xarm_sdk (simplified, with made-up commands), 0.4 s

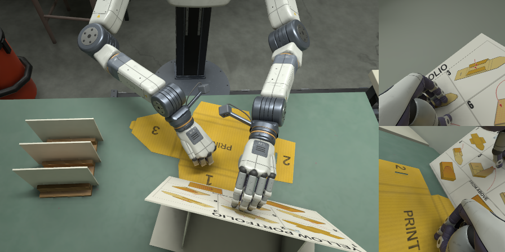R 694 -7 12, 5 22 -98, 83 54 16, 0, tips 21 43 81, 18 43 123, 6 43 74, -10 40 67, -22 38 60. L 877 31 182, 70 -27 -66, -62 24 -75, 22, tips 15 -29 124, 21 -65 126, 4 -67 127, -13 -65 121, -27 -67 109. Camera 1067 -108 832, -50 5 -86, 5 100 3
right.set_servo_cartesian([694.2, -7.0, 12.0, 170.5, -8.6, 124.7])
right.set_gripper_position(0)
right.move_thumb(21.0, 42.9, 80.7)
right.move_index(18.1, 42.7, 122.6)
right.move_middle(5.9, 43.4, 74.1)
right.move_ring(-9.7, 39.9, 66.6)
right.move_little(-22.2, 38.4, 59.7)
left.set_servo_cartesian([877.1, 31.4, 181.7, -131.6, 0.1, -111.2])
left.set_gripper_position(194)
left.move_thumb(14.6, -29.1, 124.2)
left.move_index(21.0, -64.8, 125.6)
left.move_middle(3.9, -67.3, 126.8)
left.move_ring(-12.7, -64.6, 121.5)
left.move_little(-27.3, -67.1, 109.1)

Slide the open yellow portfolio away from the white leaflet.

right.set_servo_cartesian([691.8, -11.5, -17.2, 172.9, -8.7, 124.2])
right.move_thumb(21.1, 44.1, 80.6)
right.move_index(17.1, 42.7, 122.6)
right.move_middle(6.0, 43.7, 74.5)
right.move_ring(-9.7, 39.9, 66.5)
right.move_little(-22.0, 38.2, 60.4)
left.set_servo_cartesian([878.3, 31.3, 179.3, -132.0, 0.0, -111.3])
left.set_gripper_position(190)
left.move_thumb(14.7, -29.1, 124.3)
left.move_index(21.0, -64.6, 125.8)
left.move_middle(4.4, -64.7, 125.9)
left.move_little(-27.3, -67.0, 109.1)
